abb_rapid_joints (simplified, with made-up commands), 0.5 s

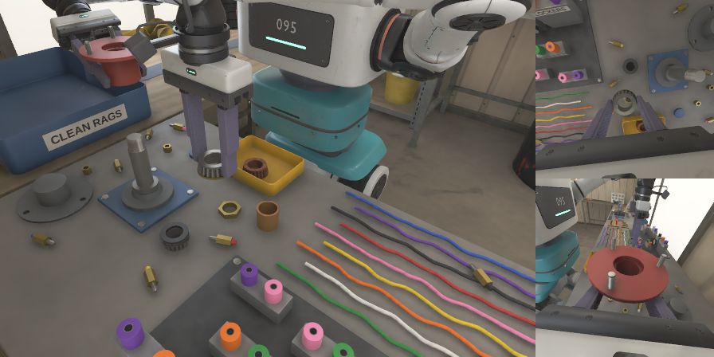R joints 83 91 -76 109 -29 73 -73, 374 -248 1031, 7 89 -46, 100 -8 -1, 71. L joints 123 23 -106 96 120 -86 67, 432 78 997, -1 0 -100, 1 -100 0, 55. Torso joints 290. Base. Camera 740 432 1326, -62 -49 -62, -63 77 2
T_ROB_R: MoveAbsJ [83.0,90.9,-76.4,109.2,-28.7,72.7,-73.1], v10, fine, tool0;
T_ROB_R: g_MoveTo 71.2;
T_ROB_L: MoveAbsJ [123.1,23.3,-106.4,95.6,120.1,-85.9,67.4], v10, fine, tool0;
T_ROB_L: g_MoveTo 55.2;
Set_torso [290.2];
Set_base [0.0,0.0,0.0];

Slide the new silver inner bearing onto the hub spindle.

T_ROB_R: MoveAbsJ [83.1,91.1,-76.2,109.2,-28.0,72.9,-73.1], v10, fine, tool0;
T_ROB_R: g_MoveTo 61.1;
T_ROB_L: MoveAbsJ [121.7,1.8,-102.5,70.0,123.4,-91.1,65.6], v300, fine, tool0;
T_ROB_L: g_MoveTo 45.5;
Set_base [-0.2,0.0,0.0];
